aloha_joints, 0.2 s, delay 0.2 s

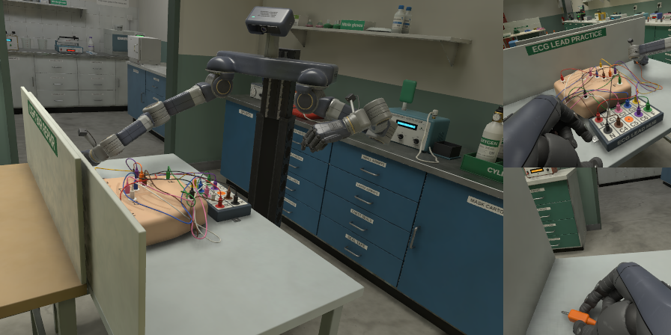R joints 38 64 -81 40 10 -84 163, 608 -548 19, 51 -48 -71, -68 -73 0, 2, tips 15 34 124, 16 57 125, 7 44 64, -10 41 57, -21 41 52. L joints 84 79 -68 84 129 -88 -28, 414 323 259, -18 -50 -85, -75 63 -21, 11, tips 15 -29 124, 15 -65 126, 7 -43 74, -10 -41 66, -22 -39 59. Torso joints 543. Base. Camera 1601 637 590, -87 -37 -33, -42 90 10
[1.467, 1.377, -1.194, 1.468, 2.251, -1.528, -0.493, 0.11, 0.015, -0.029, 0.124, 0.015, -0.065, 0.126, 0.007, -0.043, 0.074, -0.010, -0.041, 0.066, -0.022, -0.039, 0.059, 0.667, 1.109, -1.421, 0.696, 0.183, -1.462, 2.842, 0.02, 0.015, 0.034, 0.124, 0.016, 0.057, 0.125, 0.007, 0.044, 0.064, -0.010, 0.041, 0.057, -0.021, 0.041, 0.052, 0.543, 0.000, 0.000, 0.000]

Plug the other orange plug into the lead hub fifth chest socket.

[1.468, 1.377, -1.193, 1.469, 2.251, -1.528, -0.493, 0.11, 0.015, -0.029, 0.124, 0.015, -0.065, 0.126, 0.007, -0.043, 0.075, -0.010, -0.041, 0.066, -0.021, -0.039, 0.059, 0.859, 1.172, -1.434, 1.115, 0.227, -1.673, 2.709, 0.00, 0.018, 0.047, 0.119, 0.019, 0.044, 0.120, 0.007, 0.044, 0.064, -0.010, 0.043, 0.056, -0.021, 0.042, 0.051, 0.543, 0.000, 0.000, 0.000]
